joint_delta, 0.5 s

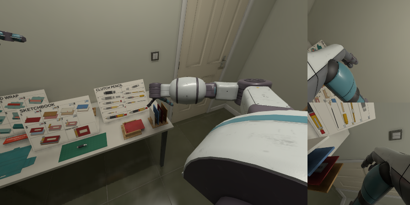R joints 48 75 -56 113 19 -93 44, 554 -612 231, -25 -65 -72, 93 -37 1, 85, tips 21 -14 152, 22 129 153, 8 54 93. L joints 63 13 -18 118 26 -89 98, 717 18 692, 47 -83 -30, -86 -51 4, 119, tips 21 14 152, 30 -130 154, 6 -130 154. Torso joints 568. Base. Head -42 38. Camera 92 -58 760, 58 -52 -62, -67 -74 0

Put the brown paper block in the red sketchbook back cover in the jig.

R490500490503485501495500t500500500i500500500m500500500
